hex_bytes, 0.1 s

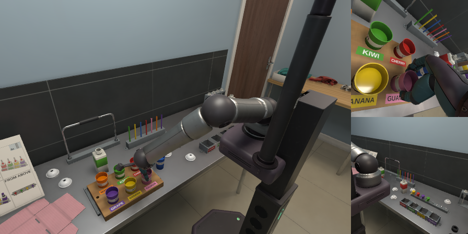R -103 747 696, 17 98 5, -26 0 97, 45, tips 16 14 124, 24 74 126, 6 74 126, -10 42 57, -22 41 52. Base. Camera 828, 3 52 86, 100 -5 0

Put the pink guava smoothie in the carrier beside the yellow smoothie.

803801806800800800B00800800800800800800800800800800800800800800800800800800
